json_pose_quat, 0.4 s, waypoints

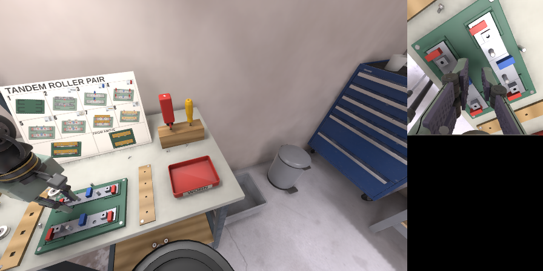R 522 270 79, 0 0 -100, 87 -50 0, 18. Base. Head -18 43. Camera 235 -26 486, 70 -23 -68, -31 -95 0
{"arm": {"position": [0.522, 0.270, 0.079], "rotation": [0.001, 0.866, 0.500, -0.001], "gripper": 0.018}, "base": [0.000, 0.000, 0.000], "head": [-0.313, 0.742]}

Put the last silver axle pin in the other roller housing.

{"arm": {"position": [0.593, 0.255, 0.077], "rotation": [0.002, 0.989, 0.145, 0.002], "gripper": 0.021}}
